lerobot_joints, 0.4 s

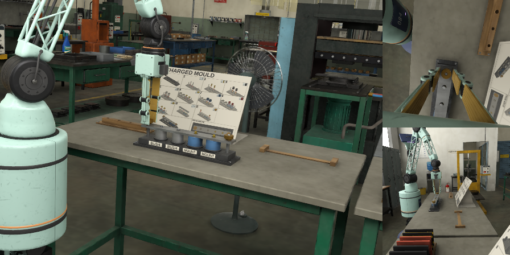R joints 30 17 141 0 22 60, 422 -225 108, 0 0 -100, 100 0 0, 43. Torso joints 83. Base. Camera -1044 -1097 481, 88 42 -23, 44 -89 8
{"j1.pos": 29.9, "j2.pos": 17.4, "j3.pos": 141.0, "j4.pos": 0.3, "j5.pos": 21.7, "j6.pos": 59.6, "grip.pos": 24, "t1.pos": 82.6, "forward.pos": 0.0, "left.pos": 0.0, "turn_left.pos": 0.0}

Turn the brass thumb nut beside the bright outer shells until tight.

{"j1.pos": 29.9, "j2.pos": 17.4, "j3.pos": 141.0, "j4.pos": 0.1, "j5.pos": 21.8, "j6.pos": 21.8, "grip.pos": 24, "t1.pos": 82.6, "forward.pos": 0.0, "left.pos": -0.1, "turn_left.pos": 0.0}
